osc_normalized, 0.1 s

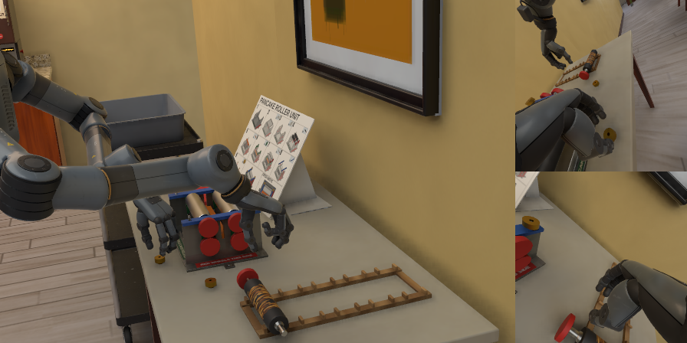R 656 -259 108, -1 0 -100, 99 17 -1, 34, tips 17 21 124, 26 72 125, 6 72 124, -13 40 67. L 427 -44 41, -1 0 -100, -65 76 0, 38, tips 17 -20 123, 26 -74 125, 6 -74 125, -13 -40 67. Base. Camera 455 -1487 666, 15 94 -31, 98 -18 -8

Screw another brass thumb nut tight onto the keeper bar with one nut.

[0.000, 0.000, 0.000, 0.000, 0.000, 0.000, 0.28, 0.000, 0.000, 0.000, 0.000, 0.000, 0.000, 0.000, 0.000, 0.000, 0.000, 0.000, 0.000, 0.002, 0.000, -0.004, 0.000, 0.000, 0.000, 0.21, 0.000, 0.000, 0.000, 0.000, 0.000, 0.000, 0.000, 0.000, 0.000, 0.000, 0.000, 0.000, 0.000, 0.000, 0.000]
